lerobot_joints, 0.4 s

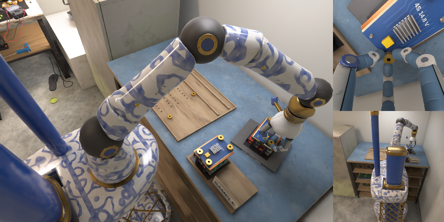R joints 8 46 -34 80 28 63 12, 536 -262 965, 0 1 -100, 52 -86 -1, 16, tips 0 -16 146, 14 7 146, -15 7 146. Torso joints 568. Base. Camera 16 -317 1597, 38 48 -79, 79 -61 2
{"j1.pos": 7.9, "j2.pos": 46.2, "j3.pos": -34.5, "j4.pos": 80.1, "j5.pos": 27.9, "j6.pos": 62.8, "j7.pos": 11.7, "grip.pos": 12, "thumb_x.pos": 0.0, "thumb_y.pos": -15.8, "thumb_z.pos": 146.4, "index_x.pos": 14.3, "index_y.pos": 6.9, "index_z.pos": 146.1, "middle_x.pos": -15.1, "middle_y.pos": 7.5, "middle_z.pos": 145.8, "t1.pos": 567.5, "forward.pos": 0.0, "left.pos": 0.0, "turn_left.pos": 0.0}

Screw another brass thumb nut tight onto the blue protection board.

{"j1.pos": 2.5, "j2.pos": 49.8, "j3.pos": -44.6, "j4.pos": 80.0, "j5.pos": 36.3, "j6.pos": 65.6, "j7.pos": 59.4, "grip.pos": 0, "thumb_x.pos": 0.0, "thumb_y.pos": -10.6, "thumb_z.pos": 144.7, "index_x.pos": 5.7, "index_y.pos": 7.3, "index_z.pos": 142.9, "middle_x.pos": -9.7, "middle_y.pos": 2.3, "middle_z.pos": 142.7, "t1.pos": 567.6, "forward.pos": -0.1, "left.pos": -0.1, "turn_left.pos": 0.0}
